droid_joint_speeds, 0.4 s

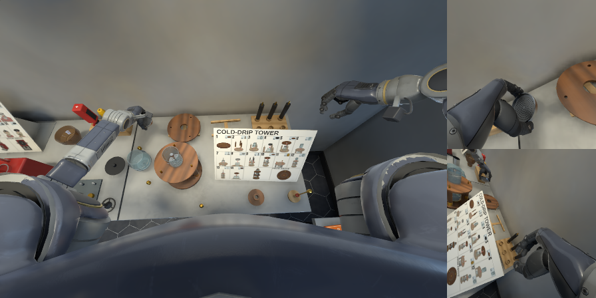R joints 99 84 -89 104 109 -60 -41, 401 -368 392, 4 3 -100, 77 63 5, 17, tips 15 31 124, 23 63 126, 6 63 125, -10 41 66, -21 39 60. L joints 65 51 -95 67 33 -34 33, 571 373 137, 6 1 -100, -99 -16 -6, 66, tips 16 -11 125, 23 -94 128, 6 -89 126, -10 -41 57, -21 -41 52. Torso joints 770. Base. Head -3 66. Camera 93 -3 828, 41 -2 -91, -5 -100 0

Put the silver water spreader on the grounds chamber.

[0.00, 0.00, 0.00, 0.00, 0.00, 0.00, 0.00, 0.83, 0.000, 0.000, 0.000, 0.000, 0.000, 0.000, 0.000, 0.000, 0.000, 0.000, 0.000, 0.000, 0.000, 0.000, 0.000, 0.50, 0.55, -0.29, 0.96, 0.94, -0.17, -0.86, 0.47, 0.000, 0.000, 0.000, 0.000, 0.000, 0.000, 0.000, 0.000, 0.000, -0.001, -0.003, -0.002, -0.001, -0.003, -0.003, 0.001, 0.000, 0.000, 0.000, 0.00, 0.00]
